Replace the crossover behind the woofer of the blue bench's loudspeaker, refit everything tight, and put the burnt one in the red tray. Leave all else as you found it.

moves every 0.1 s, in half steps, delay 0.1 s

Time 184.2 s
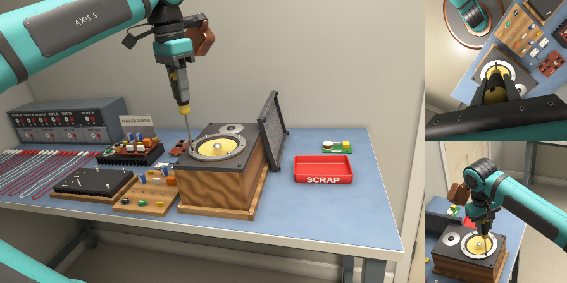C524 R476545416500600500440500580032

R502504498498336500500
R502504498498336500500
R502504498498336500500
R500504498498336500500
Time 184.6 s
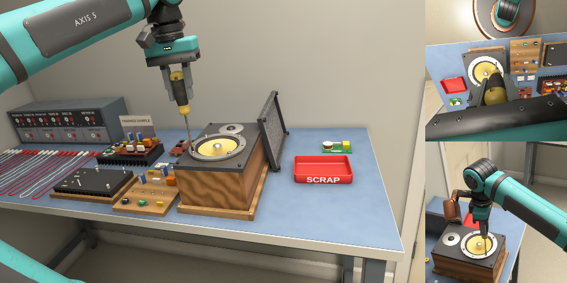C524 R476545416500600500400500499032

R500504498498336500500
R500504498498336500500
R502504498498338500500
R502504500498338502500
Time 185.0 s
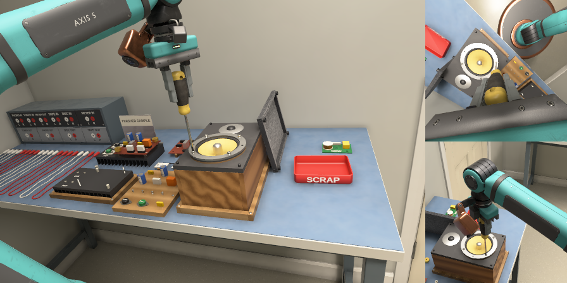C524 R476545416501600500426500433032

R502504500498342500500
R500504500498378500500
R500504498500422500500
hold
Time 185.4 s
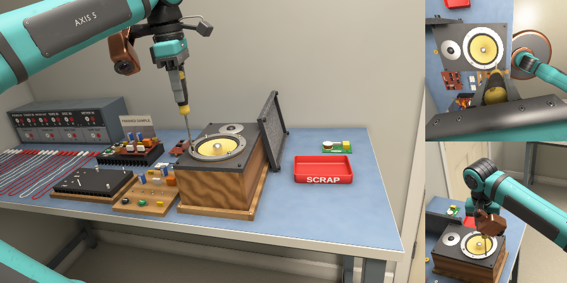C524 R476545416501600500501500400032

R500504498
hold
hold
hold
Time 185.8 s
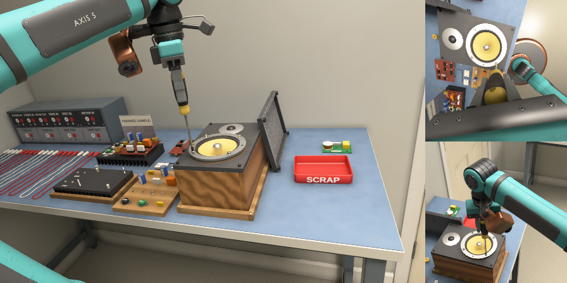C524 R476545416501600500511500401032

R500488498
R502472498500500500500
R514458492502512502500
R529452483504528504500
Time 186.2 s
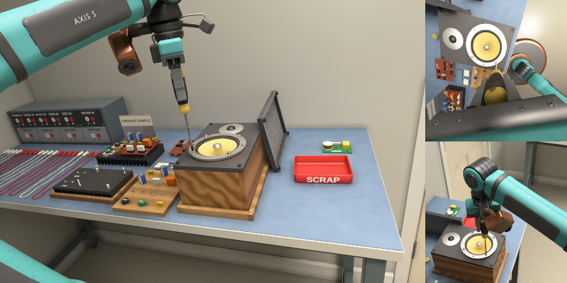C524 R477544416500600500511500401032

R551464472508552510500
R571478462512574512500
R583490455517590515500
R588494453521600517500
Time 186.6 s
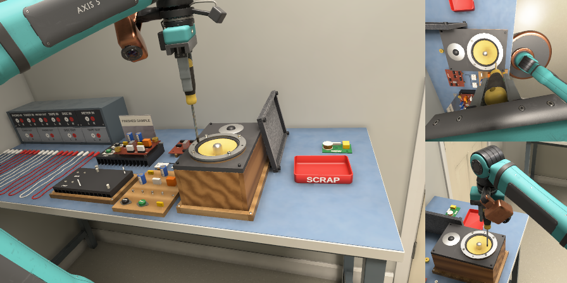C524 R484539412496600505485504401032

R592496453523606521500
R594498453523612525500
R594502453525618529500
R594506453527620535500
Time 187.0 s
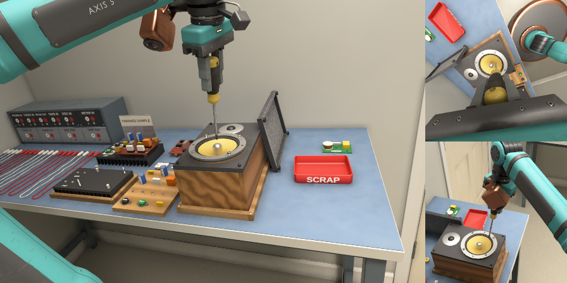C524 R499539405491597522430510430032

R593512455529622539500
R589520459530622547500
R585526461532622553500
R579532463532618559500
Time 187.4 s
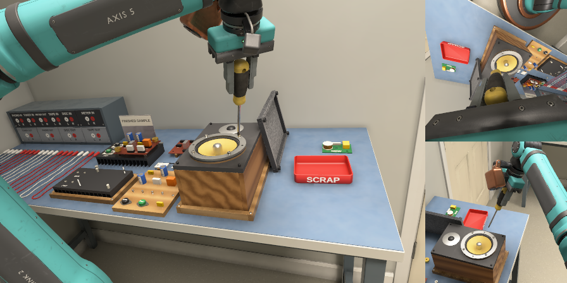C524 R511541399491591540402500478032

R577538463534616563500
R571544466534612569500
R569550468537608575500
R563556472539602581500
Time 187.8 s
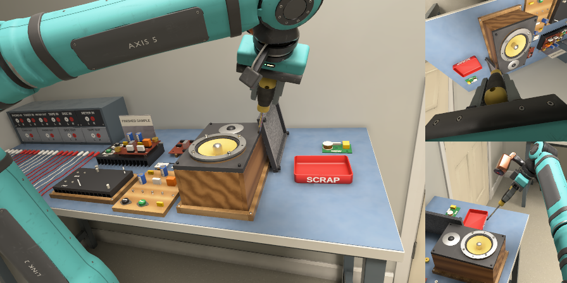C524 R523547393494577563416462538032

R563562474539598585500
R559568474541594589500
R557570474541590593500
R557574474543586597500
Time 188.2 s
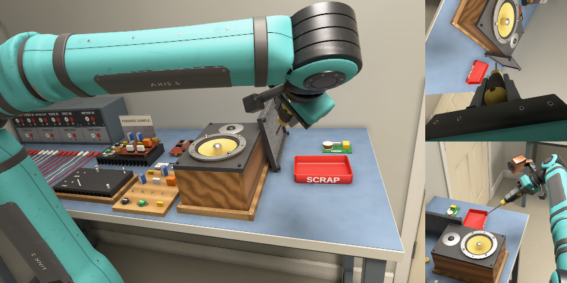C524 R531556390498562579459428556032

R557574472545580601500
R557576472547576602500
R559578470550572604500
R561582468552568606500
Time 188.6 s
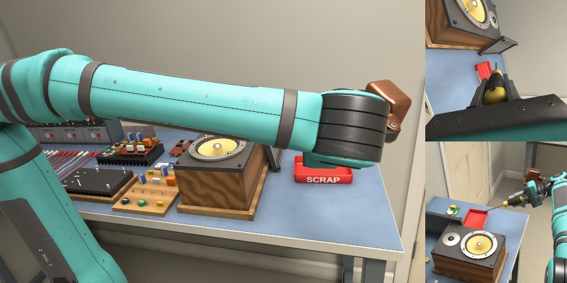C524 R541569386509539591530411535032

R565584466554564608500
R567590464558560608500
R571594462558556610500
R575604459560552610500
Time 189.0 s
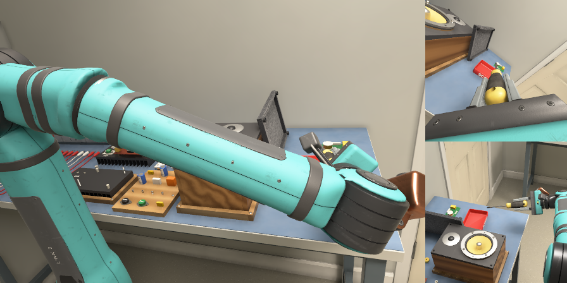C524 R550580381521522595574433499032

R577610457560546606500
R571612464551538590500
R559610474540528571500
R542604493526518545500
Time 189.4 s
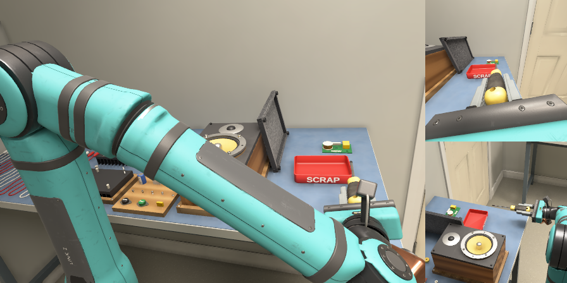C524 R561596376536508593593484466032

R526598505
R512578512
R506560510
R502542506
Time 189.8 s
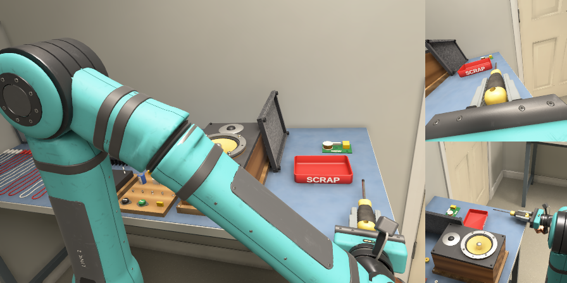C524 R566611376540505591592500460032

R500530504
hold
hold
R498502500
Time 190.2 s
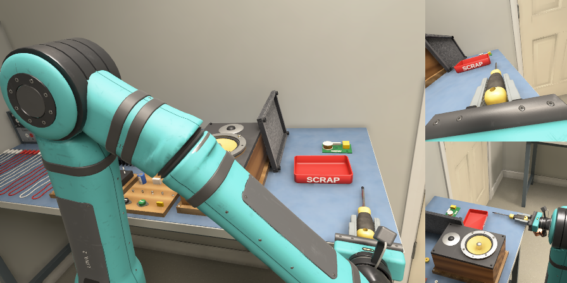C524 R566616377540506591592500460032

hold
hold
R498498500500500500518
hold
hold
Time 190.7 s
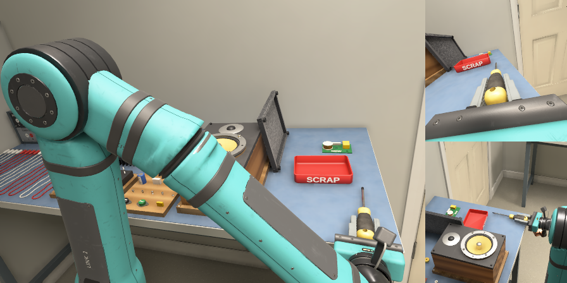C524 R566616377540506591592500460041

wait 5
R496496498
hold
hold
R496482494
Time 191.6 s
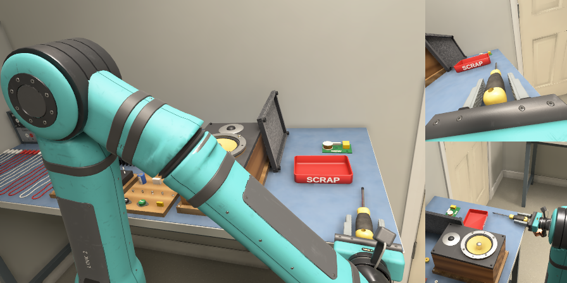C524 R566616377540506591592500460050

R494464488
R487432482
R481408479498498498488
R462394493490490490500
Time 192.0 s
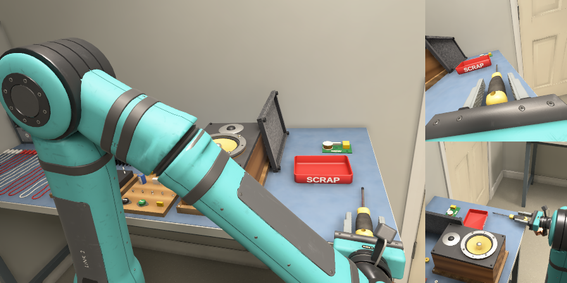C524 R565611375540506591592500460047

R442390516477480481500
R419396543463466469500
R404402559451456460500
R394408570438444452500
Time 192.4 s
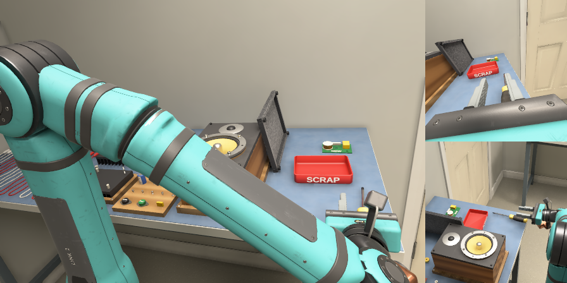C524 R559597377534511593594491467038

R390412570430436446500
R388416570424428443500
R388422568422424441500
R388430566420418441500
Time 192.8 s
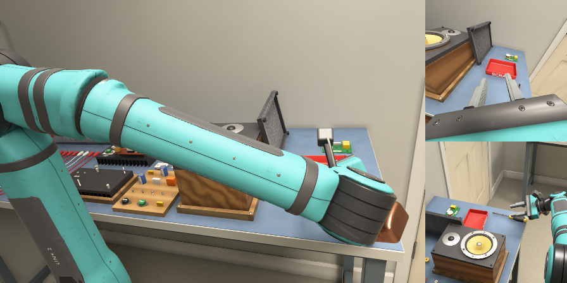C524 R544584388512538592592462504038

R390440562422414443500
R396452558426414448500
R402462553432416452500
R408470551439420458500
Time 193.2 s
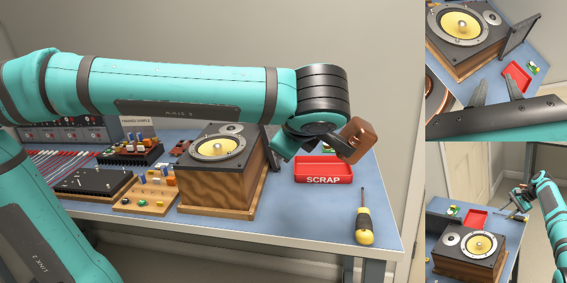C524 R528575398492572569566451558038

R412478549447424462500
R416484549451426466500
R418490549457428467500
R420494551461430469500
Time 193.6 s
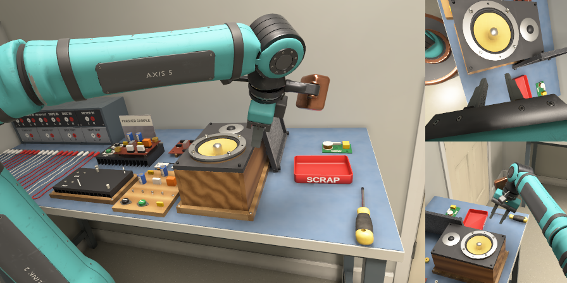C524 R515572406487591539526465590038

R420496553463432471500
R420500555465432473500
R418502557469432475500
R422508557473436477500
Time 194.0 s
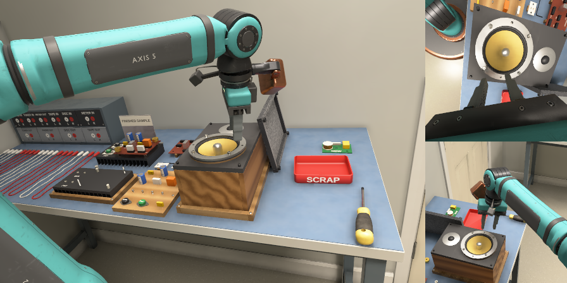C524 R502571416493599512484487598038

R436528546481452483500
R453550532488468490500
R473562517
R486564506
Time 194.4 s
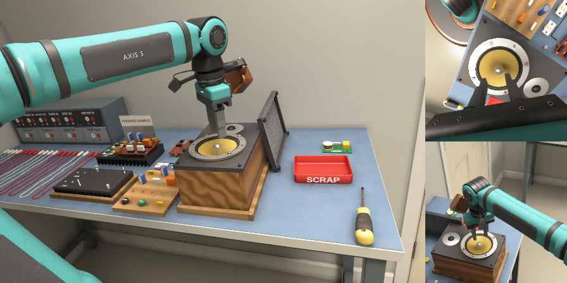C524 R493576423500600500459500591038

R494552502
R498542500
R500526498502500500500
hold
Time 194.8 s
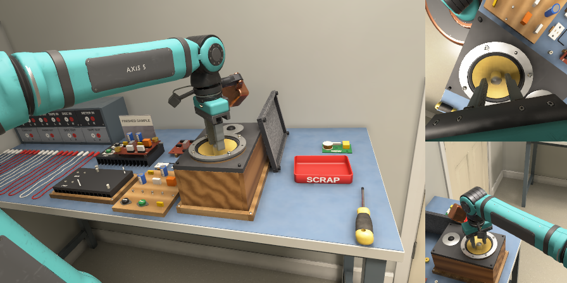C524 R491584424500600499457500590038

hold
hold
hold
hold
hold
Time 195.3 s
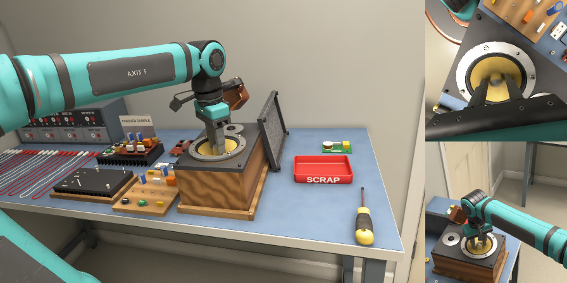C524 R492585423500600500457500590038

hold
R500498498
hold
hold
R500498498500500500462
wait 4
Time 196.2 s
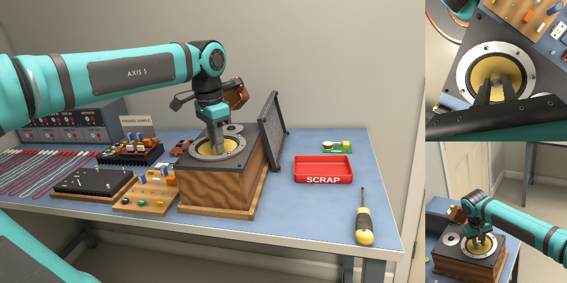C524 R492585423500600500457500590024

R500494498
R500492498
R500488498
R500486498
R498482498
R498482498
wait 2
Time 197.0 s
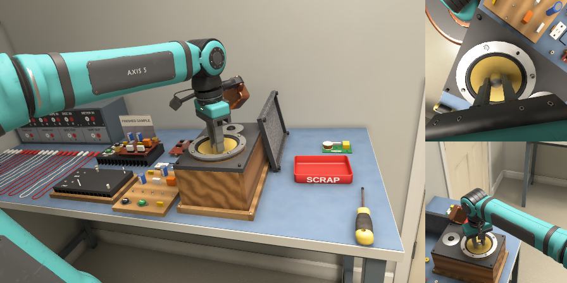C524 R492584423500600500457500590024

R500486498
hold
hold
hold
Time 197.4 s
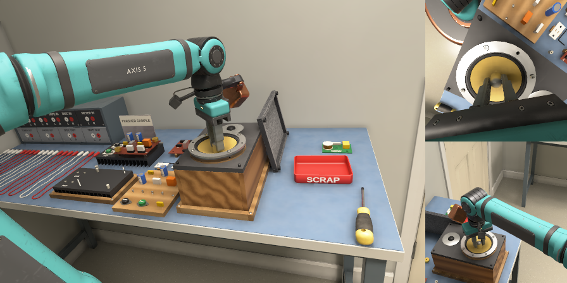C524 R492583423500600500457500590024

hold
R498476498
R498458498
R498430498
R500408498
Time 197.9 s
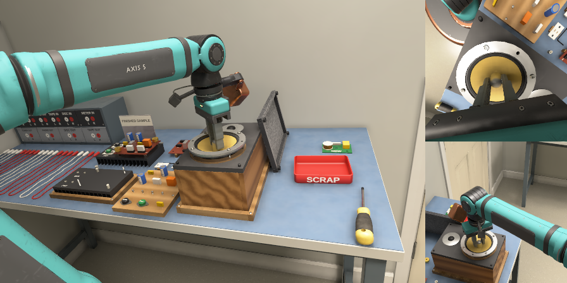C524 R492581423500600500457500590024

R512398492
R527400483
R559424466
R588452451
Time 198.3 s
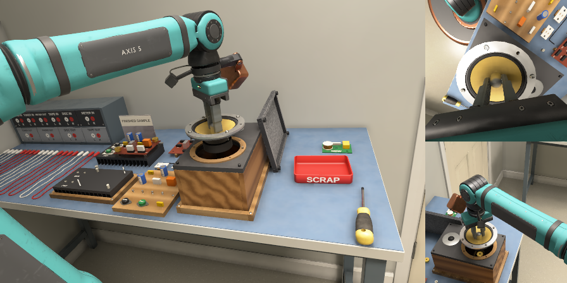C524 R494567422500600500457500590024

R612484436
R622512430
R622542430
R614564432
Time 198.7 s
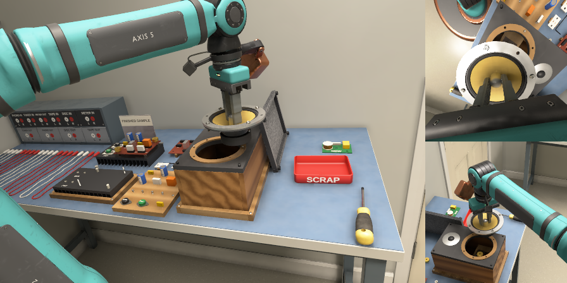C524 R507564415500600500457499590024

R606584438
R598598443
R586604447
R574608453
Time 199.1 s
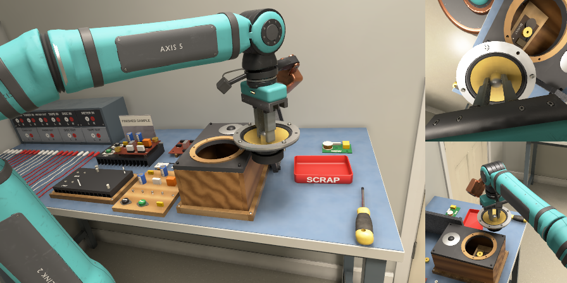C524 R525578405500600500457500590024

R553608466
R533606477
R516596487
R506586494
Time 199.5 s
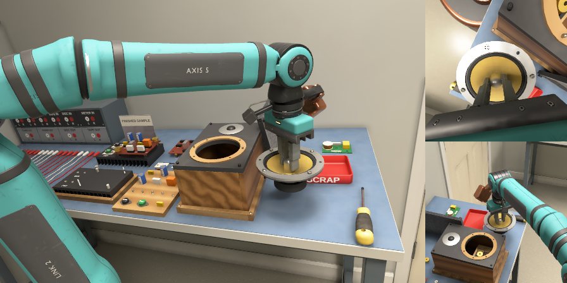C524 R534594399500600500457500590024

R500566498
R498548498
R498530498
R496522498
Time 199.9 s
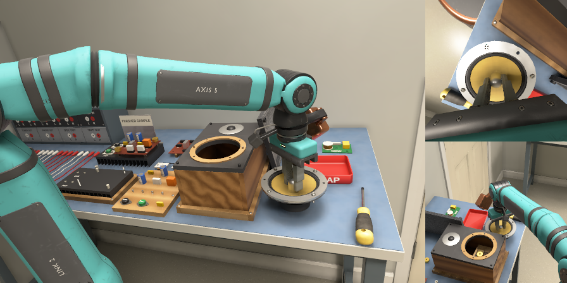C524 R534605399500600500457500590024

hold
hold
hold
hold
R498492498
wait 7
